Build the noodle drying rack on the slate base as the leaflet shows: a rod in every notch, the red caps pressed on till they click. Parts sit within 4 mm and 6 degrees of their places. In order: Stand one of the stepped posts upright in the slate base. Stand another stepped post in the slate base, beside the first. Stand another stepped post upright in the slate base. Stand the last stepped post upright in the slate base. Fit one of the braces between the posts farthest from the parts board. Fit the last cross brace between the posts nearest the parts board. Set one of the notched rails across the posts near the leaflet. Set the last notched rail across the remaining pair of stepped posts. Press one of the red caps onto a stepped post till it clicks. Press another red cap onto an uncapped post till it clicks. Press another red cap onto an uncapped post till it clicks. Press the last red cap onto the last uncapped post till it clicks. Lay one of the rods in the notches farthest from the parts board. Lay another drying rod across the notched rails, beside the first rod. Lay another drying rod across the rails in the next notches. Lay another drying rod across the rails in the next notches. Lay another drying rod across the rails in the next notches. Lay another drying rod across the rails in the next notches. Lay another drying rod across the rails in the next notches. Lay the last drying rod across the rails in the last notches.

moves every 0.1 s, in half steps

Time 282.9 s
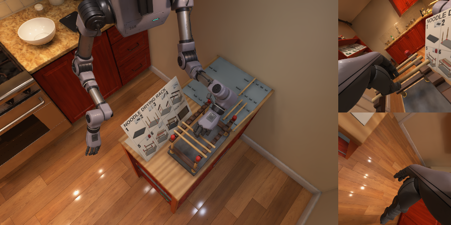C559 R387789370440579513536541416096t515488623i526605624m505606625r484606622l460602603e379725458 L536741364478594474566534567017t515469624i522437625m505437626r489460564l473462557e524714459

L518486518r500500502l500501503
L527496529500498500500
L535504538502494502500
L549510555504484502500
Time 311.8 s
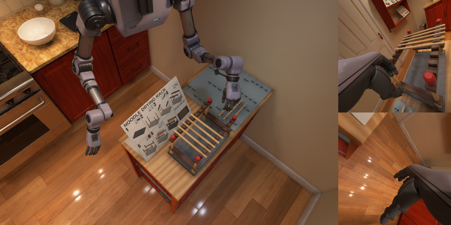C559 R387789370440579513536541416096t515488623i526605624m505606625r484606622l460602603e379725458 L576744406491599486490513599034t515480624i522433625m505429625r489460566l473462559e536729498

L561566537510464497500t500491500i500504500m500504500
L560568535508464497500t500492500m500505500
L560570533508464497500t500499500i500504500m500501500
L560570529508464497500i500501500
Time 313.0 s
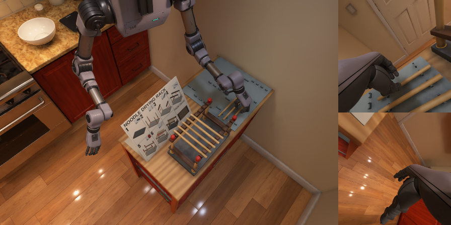C559 R387789370440579513536541416096t515488623i526605624m505606625r484606622l460602603e379725458 L608785423500600500428500570018t515470624i522437625m505437625r489460566l473462559e539729502

L500516498
hold
hold
hold
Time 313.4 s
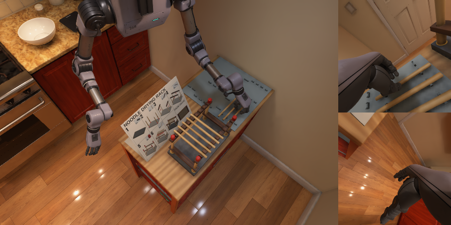C559 R387789371440579513536541416096t515488623i526605624m505606625r484606622l460602603e379725458 L608787423500600500428500569018t515470624i522437625m505437625r489460566l473462559e538729501

L498514500
L498528502
L500532502
L502528500
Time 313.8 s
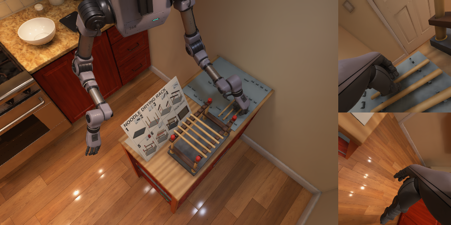C559 R387789371440579513536541416096t515488623i526605624m505606625r484606622l460602603e379725458 L608792423500600500428500570018t515470624i522437625m505437625r489460566l473462559e538729500

L500516500
hold
L500502500
hold
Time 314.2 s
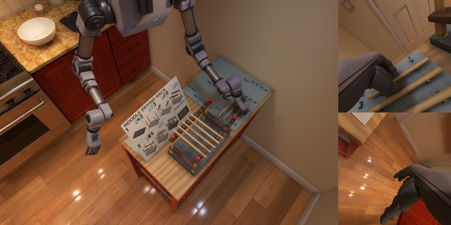C559 R387789371440579513536541416096t515488623i526605624m505606625r484606622l460602603e379725458 L608794423500600500428500569018t515470624i522437625m505437625r489460566l473462559e538729499

hold
Lt500498500i500501500m500501500
Lt500495500i500505500m500505500
hold
Lt500495500i500505500m500505500
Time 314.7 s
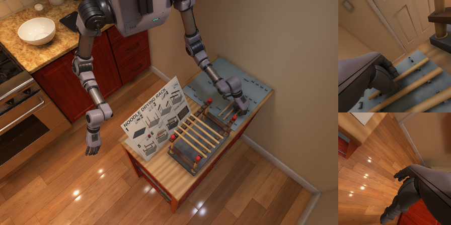C559 R387789370440579513536541416096t515488623i526605624m505606625r484606622l460602603e379725458 L608794423500600500428500569010t515466624i522441625m505441625r489460566l473462559e538729499

Lt500496500i500505500m500501500
Lt500496499i500502499m500502499
Lt501488496i500506498m500506497r500500498l500500498
Lt502481492i499509496m500510495r500500497
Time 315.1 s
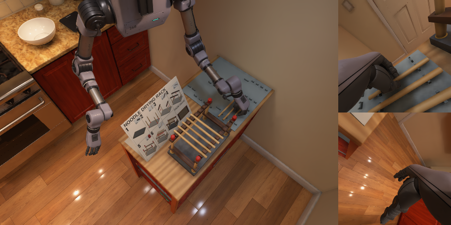C559 R387789370440579513536541416096t515488623i526605624m505606625r484606622l460602603e379725458 L608794423500600500428500569008t515464624i521442625m505441625r489460565l473462558e538729499

L500498502t502480492i499510496l500500497
L500482500t502480492i499512496m500511495r500500497
L500468500498502500500r500500497l500500498
L500464498498504500500l500500498
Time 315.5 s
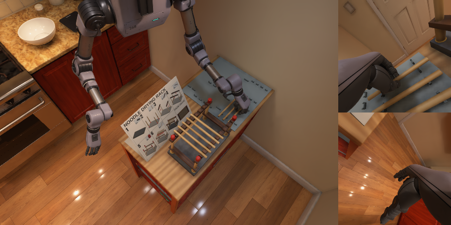C559 R387789370440579513536541416096t515488623i526605624m505606625r484606622l460602603e379725458 L608789423500600499429501570006t515464624i521442625m505442625r489460561l473462556e538729501

L498466498498508500500r500500497l500500498
L489456493496518500500
L480440486494526501500m500510496r500499497l500499498
L474428481492532501500
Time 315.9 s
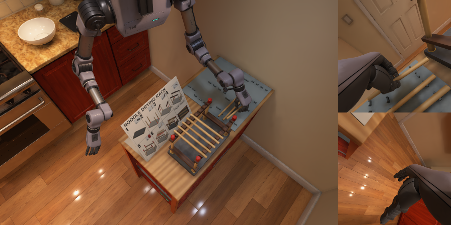C559 R387789371440579513536541416096t515488623i526605624m505606625r484606622l460602603e379725458 L605778421500600496440503580006t515464624i521442625m505442625r488459558l473462553e539729504

L467422476492534501500
L463420474492536499500r500499499l500499498
L463420472492536499500
L461424472492536501500
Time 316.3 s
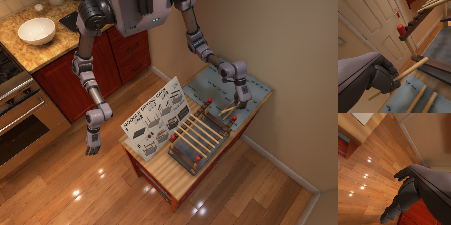C559 R387789371440579513536541416096t515488623i526605624m505606625r484606622l460602603e379725458 L597760415500599490464509593006t515464624i521442625m505442625r488458557l472461551e542729506

L460426468490536501500r500499499l500499499
L458428469490536501500
L458432467492536501500
L458440467492536501500
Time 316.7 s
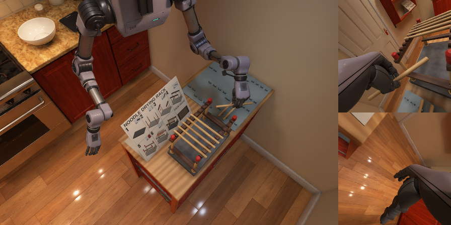C559 R387789371440579513536541416096t515488623i526605624m505606625r484606622l460602603e379725458 L587745408496599484490516598006t515464624i521442625m505442625r488457556l472460550e545727503

L456444467490536501500
L456450467490534501500
L456458467492536501500
L456464465492536501500
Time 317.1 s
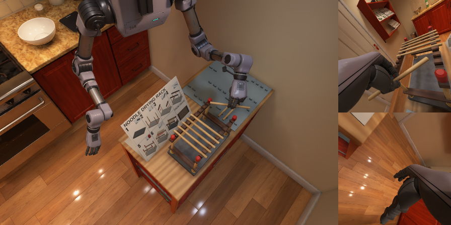C559 R387789370440579513536541416096t515488623i526605624m505606625r484606622l460602603e379725458 L577735400492597479517522596006t515464624i521442625m505442625r488457556l472460550e546725496

L454468465492536501500
L454478465492534501500
L454484465490536501500
L454490465490536501500
